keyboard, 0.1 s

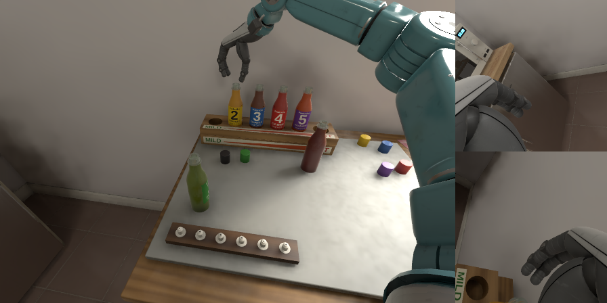R 18 189 591, -2 100 7, -75 -7 66, 42, tips 15 18 124, 24 76 125, 7 75 126. L -486 124 -90, 0 100 0, 58 0 -81, 96, tips 15 12 123, 21 -106 124, 4 -106 125. Base. Head -36 39. Camera 447, 0 63 78, 100 0 0

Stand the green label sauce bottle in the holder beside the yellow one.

R> a7 s22 q6 x1
